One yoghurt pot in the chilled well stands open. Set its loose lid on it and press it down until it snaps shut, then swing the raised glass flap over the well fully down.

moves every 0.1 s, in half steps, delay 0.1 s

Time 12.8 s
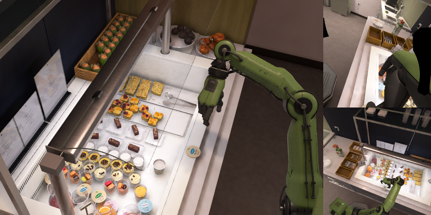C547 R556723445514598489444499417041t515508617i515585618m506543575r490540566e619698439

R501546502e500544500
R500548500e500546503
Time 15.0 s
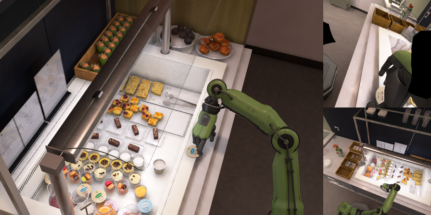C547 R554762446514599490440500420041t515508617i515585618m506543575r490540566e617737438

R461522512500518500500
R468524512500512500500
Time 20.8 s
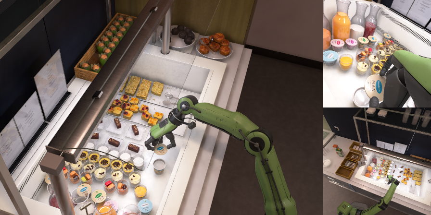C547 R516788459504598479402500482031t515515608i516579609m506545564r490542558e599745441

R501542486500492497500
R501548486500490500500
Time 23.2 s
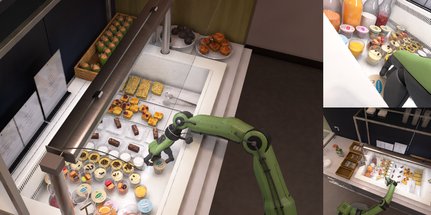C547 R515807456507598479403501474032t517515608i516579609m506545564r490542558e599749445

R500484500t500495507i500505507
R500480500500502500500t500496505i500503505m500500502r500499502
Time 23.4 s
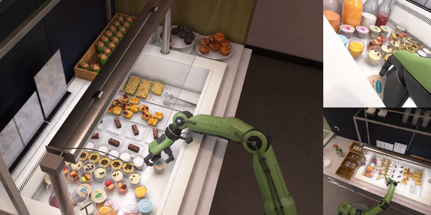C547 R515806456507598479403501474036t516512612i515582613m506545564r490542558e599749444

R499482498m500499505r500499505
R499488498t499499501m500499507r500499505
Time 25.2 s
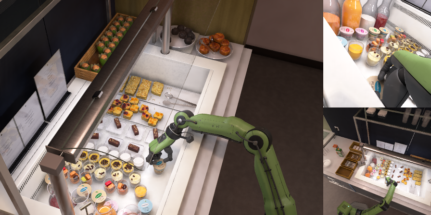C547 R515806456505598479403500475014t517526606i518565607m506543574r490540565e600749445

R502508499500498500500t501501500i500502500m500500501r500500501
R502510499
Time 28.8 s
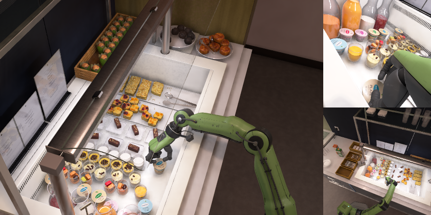C547 R515802455506598479403501475013t517527607i517567608m506543574r490540566e600747444

R500466500e498464501
R500458500499500498500e499460498
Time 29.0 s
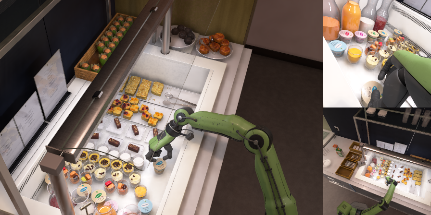C547 R515799455506598479403501475013t517527607i517567608m506543574r490540566e600743444

R500450500e499456498
R500448500500500500500e500454497
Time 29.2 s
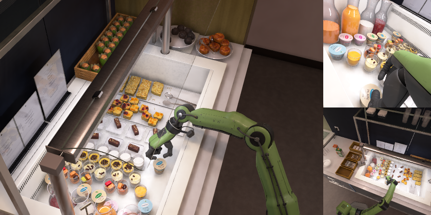C547 R515794456506598479403501475013t517527607i517567608m506543574r490540566e600738443

R500450500e502456499
R500458500e500458500
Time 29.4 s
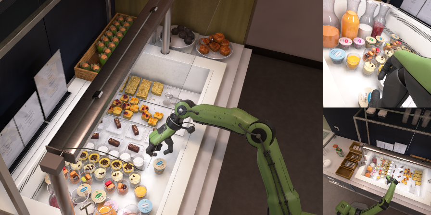C547 R515788456506598479403501475013t517527607i517567608m506543574r490540566e600733443

R499458498e500458500
R499460498e500458500
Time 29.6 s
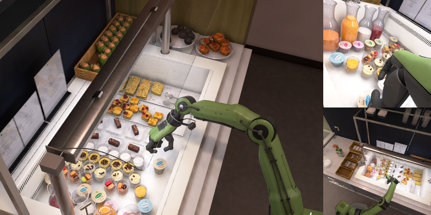C547 R515784456506598479403501475013t517527607i517567608m506543574r490540566e600728443

R500458500e500458500
R500458500e500458500
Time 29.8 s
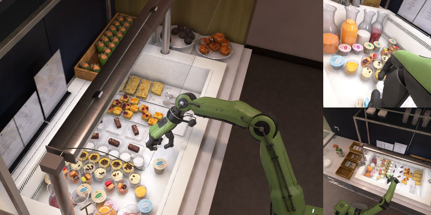C547 R515779455506598479403501475013t517527607i517567608m506543574r490540566e600724443

R500456500e500458500
R500458500e500458500
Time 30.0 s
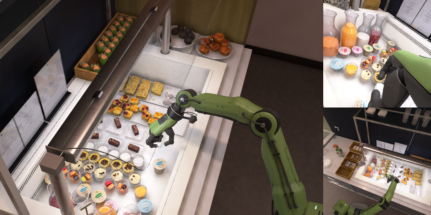C547 R515774456506598479403501475013t517527607i517567608m506543574r490540566e600719443

R500458500e500458500
R500458500e500458500
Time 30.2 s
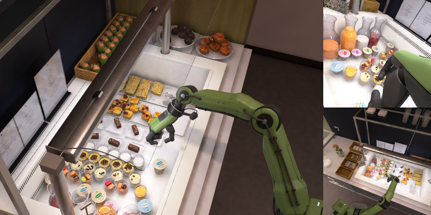C547 R515770456506598479403501475013t517527607i517567608m506543574r490540566e600714443

R500458500e500458500
R499460498e500458500
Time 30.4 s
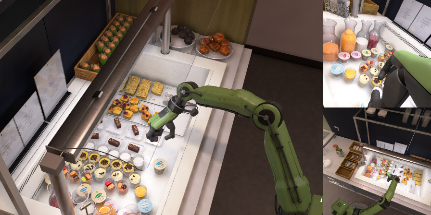C547 R515765456506598479403501475013t517527607i517567608m506543574r490540566e600710443

R499458498e500458500
R500458500e500458500
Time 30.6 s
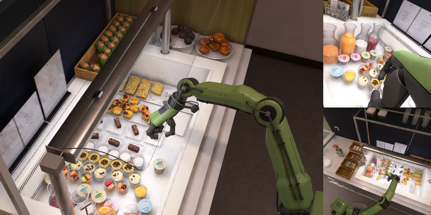C547 R515761455506598479403501475013t517527607i517567608m506543574r490540566e600705443

R500458500e500458500
R500458500e500458500
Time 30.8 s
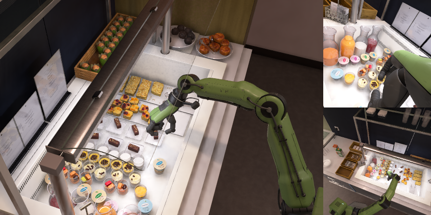C547 R515756455506598479403501475013t517527607i517567608m506543574r490540566e600701443

R500460500e500458500
R500466500e500460503
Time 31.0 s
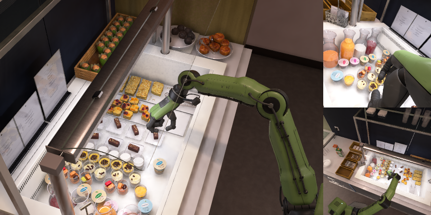C547 R515751456506598479403501475013t517527607i517567608m506543574r490540566e600696443

R500476500e500468503
R500486500e498482501
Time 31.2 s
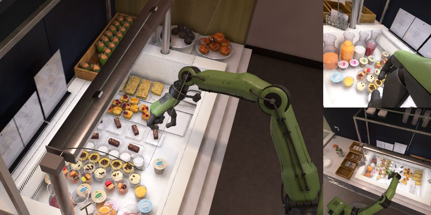C547 R515748456506598479403501475013t517527607i517567608m506543574r490540566e600692444

hold
hold
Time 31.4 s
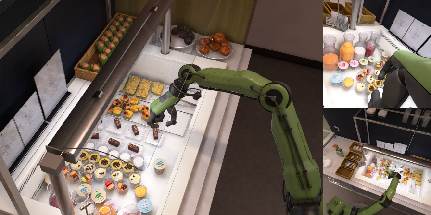C547 R515747456506598479403501475013t517527607i517567608m506543574r490540566e600692444

R517490504494498505500t500501500i500498500
R536478509488494510500t500504500i501495500
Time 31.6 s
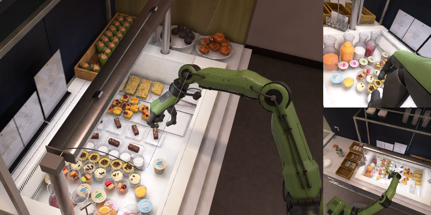C547 R515747456506598479403501475013t517527607i517567608m506543574r490540566e601692445

R556462513482490516500
R567448514478486521500t500504500
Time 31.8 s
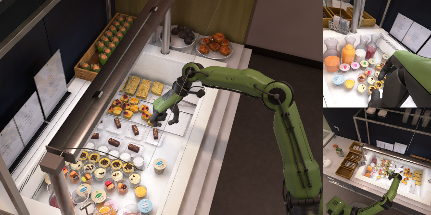C547 R520744457502596473404494472010t517529607i518564608m506543574r490540566e608694449

R570434511480484523500t500500499i500499500
R572424510483484520500t500502498i500496498m500500499r500500499
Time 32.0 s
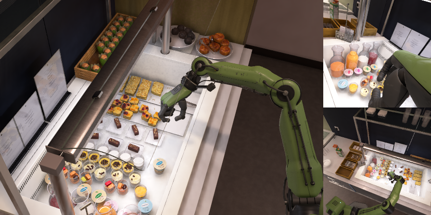C547 R527738458496594465407484468007t517531607i518563608m506543574r490540566e617697453

R567418508487484519500t500501500i500499500m500501500
R568416505490486516500t500502499i500496499m500500499
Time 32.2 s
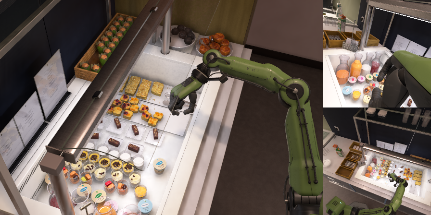C547 R534729459491591460410475464005t517532605i518561607m506543574r490540566e623698454

R566416504493488516500t501506498i501493498m500500497r500500497
R566416504495492515500t500500501i500501501m500500501r500500501
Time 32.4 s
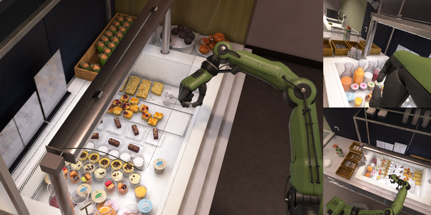C547 R541720459487589456414468460004t517533605i518560607m506544573r490540565e628699455

R562414505497496515500r500500501
R555410506501502517500m500500502
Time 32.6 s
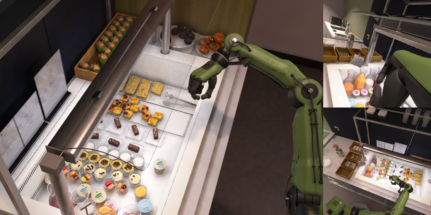C547 R548711460482587455417462459001t518535605i519558607m506543573r490540565e632699454

R536406509506510516500
R516406513512520514500
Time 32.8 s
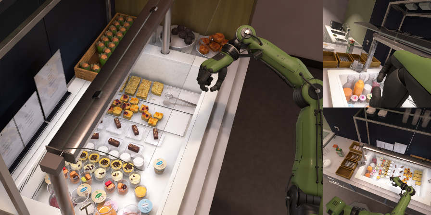C547 R553701461476586456419457460005t517533607i518561608m506544574r490540566e635696453

R493414514513528512500
R476422515515532511500
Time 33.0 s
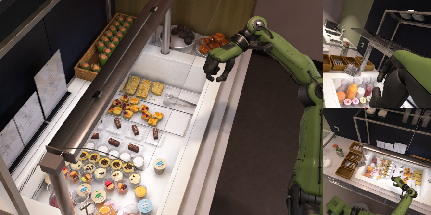C547 R554691463468587463418455465005t517533607i518562608m506543574r490540566e636692449

R465430517515532511500
R454434521513532510500
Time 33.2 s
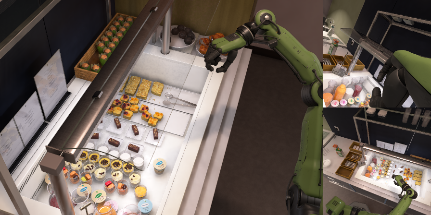C547 R551683465460587472416453472005t517533607i518562608m506543574r490540566e634687445

R446442523513532510500
R437448525515532511500
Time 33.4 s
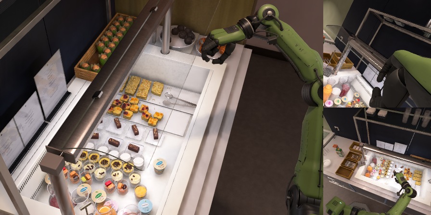C547 R545676468455587481415451480005t517533607i518562608m506543574r490540566e630683442

R430456528515532511500
R425466530513530510500
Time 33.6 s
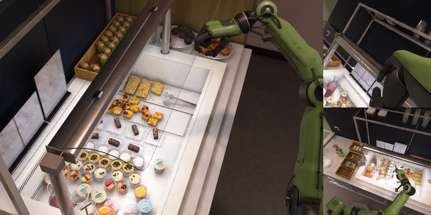C547 R538671471450586492415449487005t517533607i518562608m506543574r490540566e625680438

R434492527512520505500
R450516522511510501500
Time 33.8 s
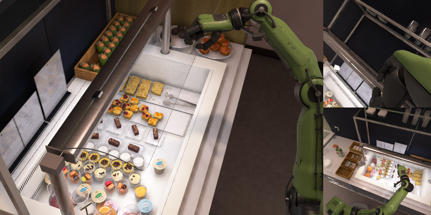C547 R530668474447585501415447494005t517533607i518562608m506543574r490540566e619679437

R478534511514494501500
R501542502521482503500
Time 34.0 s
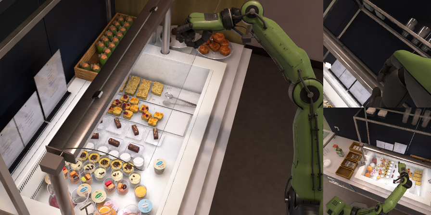C547 R526671476447585506415448493005t517533607i518562608m506543574r490540566e618680437

R513544497522476507500
R509554498523476512500
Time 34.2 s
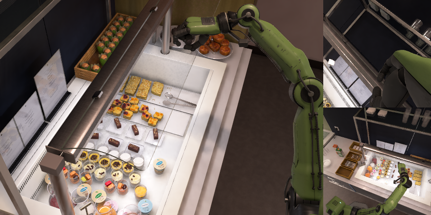C547 R527674476445583509417447482003t517535605i518562608m506543574r490540566e623682440

R501562502523474515500t500497502
R498566501523476515500t500496502
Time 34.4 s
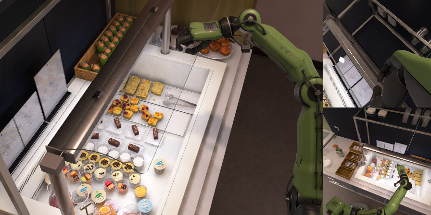C547 R528679476440580511422445470002t518535605i518562608m506543574r490540566e628685444

R496568501523476515500t499495502
R491566502524478516500
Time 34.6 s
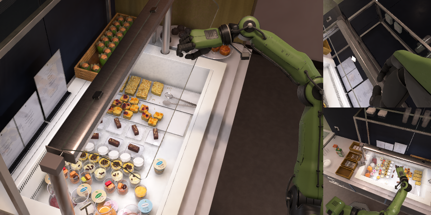C547 R528685476435575512428444459003t518535605i518562608m506543574r490540566e632689447

R490562503523482515500t499495503
R487554503518486511500
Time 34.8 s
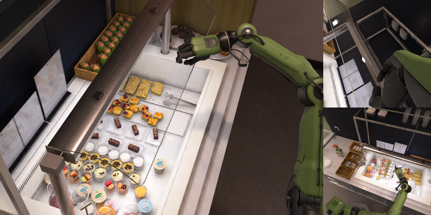C547 R527691476430570514435445448004t518533605i518562608m506543574r490540566e634694451

R488544502513490510500
R490534503509494508500t498497502
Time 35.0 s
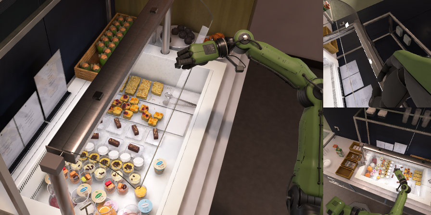C547 R525696476427566515439446442005t518532606i518562608m506543574r490540566e635698453

hold
R494514502
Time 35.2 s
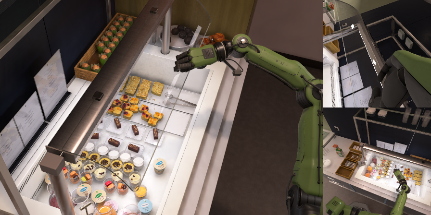C547 R525697476424563516442446440005t518533605i518562608m506543574r490540566e635699454

hold
Rt500498501i500498499
R496512501500498500500t500500501m500500499r500500499
R504504499506494498500t500495507i499503505
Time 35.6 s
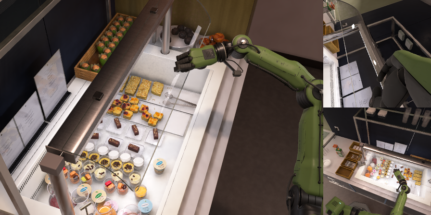C547 R525698476424563516442446440004t518533605i518561607m506543574r490540566e635699454

R517492496510488497500t499484515i497517514m500501500r500501500
R529476488516484497500t498477517i497524515m500500501r500500501
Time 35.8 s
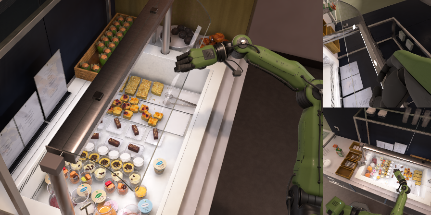C547 R526697476425564516443448436005t518532608i518562610m506543573r490540565e635698454

R538468486520482496500t498475513i498525511
R545460485522482495500t498483505
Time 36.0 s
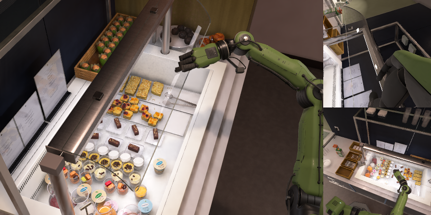C547 R529694475424563515446453430031t516516620i515580622m506544574r490541566e636696452

R548458483519484494500i500506501
R541464483513488497500
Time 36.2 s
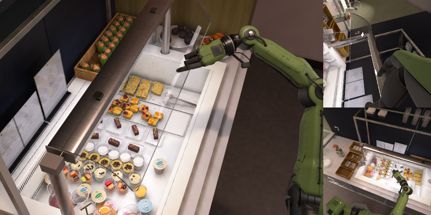C547 R534690473424564516450460423046t515505623i515589624m506543574r490540566e637694450

R529474488509492498500t500499500
R516488494504496499500
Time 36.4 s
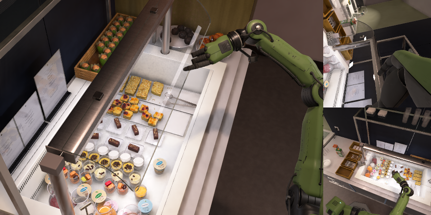C547 R538686472424564515453464419048t515504623i515590624m506543574r490540566e638692449

R506496498503498500500
R500500500
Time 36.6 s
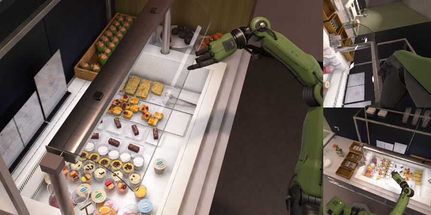C547 R540685471424564515454465418048t515504623i515590624m506543574r490540566e638692449

hold
hold
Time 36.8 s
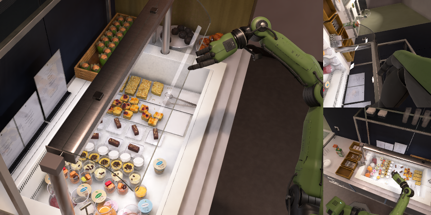C547 R540685472424563515454466418048t515504623i515590624m506543574r490540566e638692449

hold
hold
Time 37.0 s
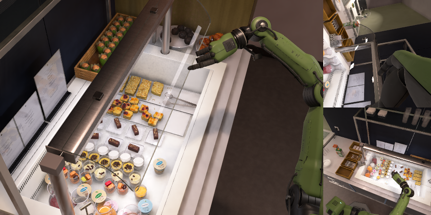C547 R540685471424563515454466418048t515504623i515590624m506543574r490540566e638692449

hold
hold
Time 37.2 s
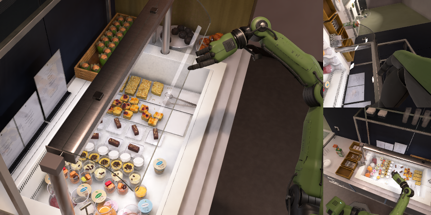C547 R540685471424563515454465418048t515504623i515590624m506543574r490540566e638692449

hold
hold
